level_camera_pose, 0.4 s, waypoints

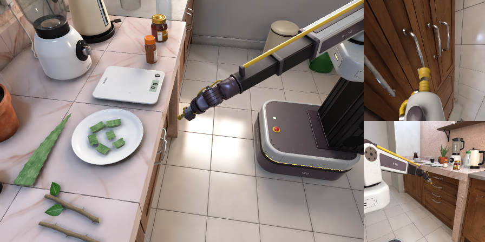R 2 769 665, -67 74 9, 73 67 -10, 40. Camera 1424, 1 77 64, 100 -2 0
R500692416433574509573567490040

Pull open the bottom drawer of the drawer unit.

R499718417432573510572568490040
